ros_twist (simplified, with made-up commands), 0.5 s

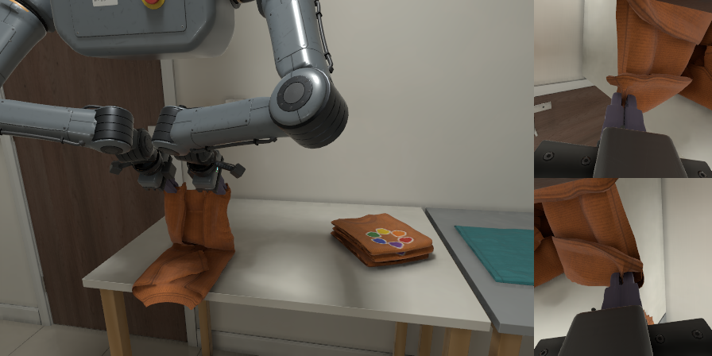R 140 -71 197, 73 0 -68, 68 0 73, 4. L 138 68 196, 73 0 -68, -68 0 -73, 6. Base. Camera -704 -383 467, 94 20 -26, 21 -98 -2

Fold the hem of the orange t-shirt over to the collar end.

right_twist: {linear: {x: 0.110, y: 0.000, z: -0.020}, angular: {x: 0.00, y: 0.05, z: 0.00}}
right_gripper: {position: 0.000}
left_twist: {linear: {x: 0.110, y: 0.000, z: -0.019}, angular: {x: 0.01, y: 0.05, z: 0.00}}
left_gripper: {position: 0.004}
cmd_vel: {linear: {x: 0.000, y: 0.000}, angular: {z: 0.000}}
